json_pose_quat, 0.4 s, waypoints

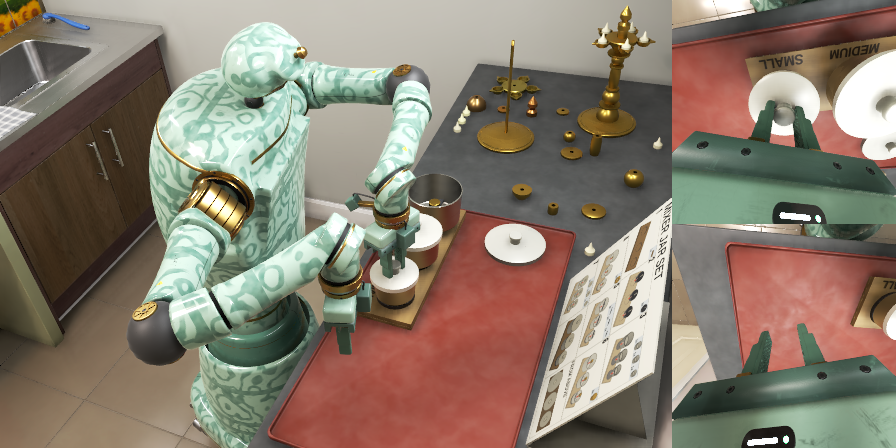R 382 -384 176, -1 0 -100, -13 99 0, 37. L 411 -136 111, 0 -1 -100, 51 86 -1, 26. Base. Camera 638 -1120 1061, -25 73 -63, 96 25 -9
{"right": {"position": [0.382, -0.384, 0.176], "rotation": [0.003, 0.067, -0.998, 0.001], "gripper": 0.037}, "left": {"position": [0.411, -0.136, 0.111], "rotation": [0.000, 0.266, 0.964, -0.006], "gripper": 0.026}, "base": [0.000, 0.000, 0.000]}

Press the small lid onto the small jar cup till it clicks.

{"right": {"position": [0.383, -0.384, 0.176]}, "left": {"position": [0.411, -0.136, 0.117], "rotation": [-0.002, 0.267, 0.964, -0.004], "gripper": 0.000}}
